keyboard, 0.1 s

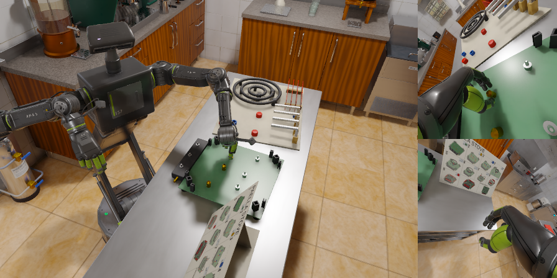R -353 782 753, 0 100 0, 63 0 -78, 28, tips 16 25 124, 24 69 125, 7 69 125, -10 41 66, -22 39 60. L 132 996 1053, 0 100 0, -23 0 -97, 25, tips 15 -27 124, 24 -67 125, 7 -67 125, -10 -40 66, -21 -39 59. Base. Camera 1948, 2 65 76, 100 -3 0

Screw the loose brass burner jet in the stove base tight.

R> x1 L> x5 thumb 0 -4 0 index 0 4 0 middle 0 5 0
